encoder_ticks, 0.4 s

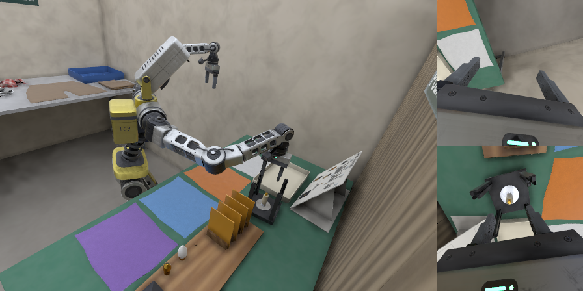R joints 82 60 -57 64 -106 111 143, 483 -494 1040, 0 0 -100, -60 80 0, 60. L joints 145 26 -126 72 -43 101 -145, 453 190 1242, 0 0 -100, 0 100 0, 110. Torso joints 408. Base. Camera -99 -1059 1596, 41 76 -50, 91 -41 13
2977,2735,1405,2778,841,3312,3674,60,3702,2344,620,2868,1556,3199,397,110,408,0,0,2048

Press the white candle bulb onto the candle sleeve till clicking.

2896,2920,1443,2978,944,3309,3710,60,3702,2345,620,2868,1556,3199,397,110,408,0,0,2048
